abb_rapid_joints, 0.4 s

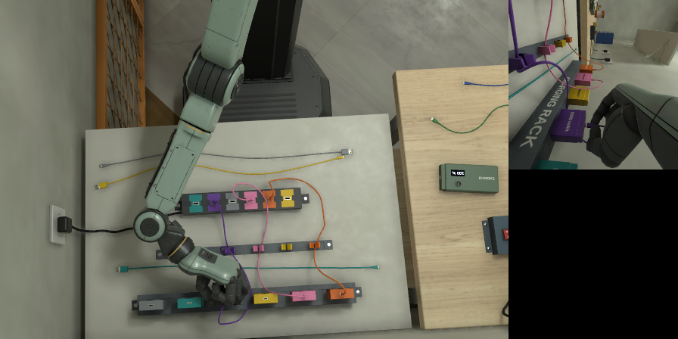R joints 29 27 49 78 -71 -159, 736 -111 963, 85 12 -51, 0 97 23, 0, tips 20 48 127, 25 65 131, 8 54 75, -14 52 68. Torso joints 817. Base. Camera 686 -52 2269, -20 1 -98, 5 100 0
MoveAbsJ [29.1,27.2,48.6,78.1,-71.5,-159.2], vmax, fine, tool0;
g_MoveTo 0.0;
Set_thumb [20.3,48.5,127.0];
Set_index [25.2,65.1,130.7];
Set_middle [7.8,53.9,75.3];
Set_ring [-13.5,51.6,67.7];
Set_torso [816.5];
Set_base [0.0,0.0,0.0];

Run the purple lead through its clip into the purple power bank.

MoveAbsJ [29.4,28.3,45.3,79.2,-71.6,-160.6], vmax, fine, tool0;
Set_thumb [24.3,61.1,120.4];
Set_index [27.8,50.0,121.7];
Set_ring [-13.5,50.7,68.2];
Set_base [0.1,0.0,0.0];
